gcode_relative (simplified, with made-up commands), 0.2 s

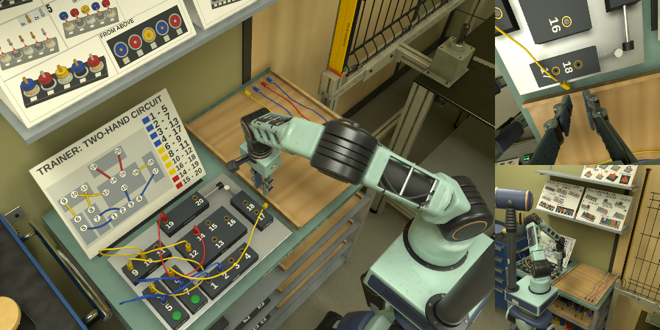R 481 111 97, 0 -10 -99, 100 -1 0, 23. Base. Camera -25 697 1208, 42 -44 -80, -71 -71 1

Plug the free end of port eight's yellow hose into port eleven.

G91 G1 X-7.4 Y2.3 Z-8.3 A0.0 B0.0 C2.2 S23.2
